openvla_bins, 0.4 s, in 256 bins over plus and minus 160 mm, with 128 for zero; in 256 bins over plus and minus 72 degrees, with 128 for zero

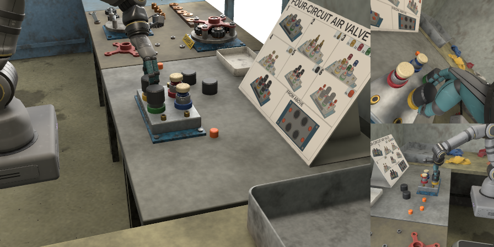R -94 -121 1166, 3 87 49, 30 46 -84, 54, tips 10 6 104, 21 71 105, 6 73 105. Base. Camera 562, -2 -87 -49

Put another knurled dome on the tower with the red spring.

128 122 125 128 128 128 204 128 125 128 127 132 128 127 130 128 128 128 128
